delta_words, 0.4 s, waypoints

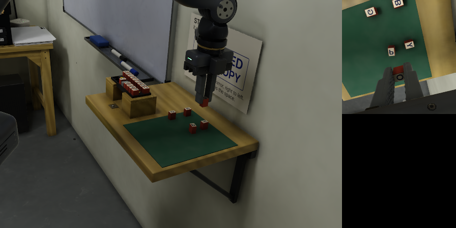R 116 368 800, 0 100 0, 85 0 53, 16. Base. Camera 1304, 4 47 88, 100 -9 0

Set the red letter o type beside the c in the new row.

R left 132 up 1 away 94 tipaway 0 close 16 B500500500
